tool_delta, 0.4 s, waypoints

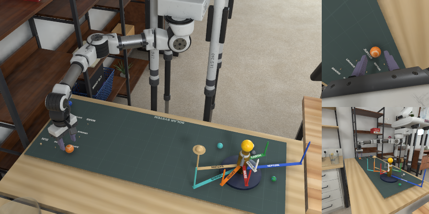R -382 1022 926, 0 100 1, -56 1 -83, 49. Base. Camera 1086, 0 66 75, 100 0 0

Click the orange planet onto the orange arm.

R499501535500499500500 B500500500
